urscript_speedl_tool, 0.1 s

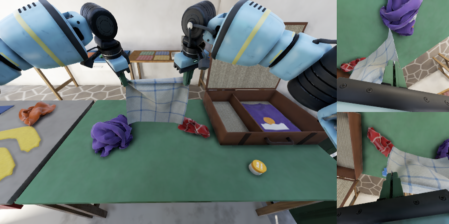R 77 216 437, -2 97 25, -88 11 -46, 2. L -186 219 436, -1 97 25, -61 -20 76, 2. Base. Head 0 41. Camera 1376, 0 66 75, 100 0 0

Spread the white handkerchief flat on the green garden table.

speedl(in_tool([-0.044, -0.014, 0.023, 0.05, -0.12, -0.10]), a=5) # right
rq_move(242) # right
speedl(in_tool([-0.026, 0.038, 0.022, -0.12, -0.08, 0.53]), a=5) # left
rq_move(249) # left
set_base([0.000, 0.000, 0.00])
set_head([0.00, 0.00])
